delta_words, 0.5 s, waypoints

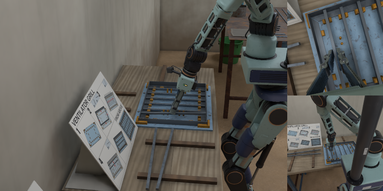R 122 814 1493, -32 95 4, 14 0 99, 9. Base. Camera 860, -1 45 90, 100 2 0

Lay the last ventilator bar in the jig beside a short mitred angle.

R right 2 down 16 near 1 tipleft 3 close 9 B500500500
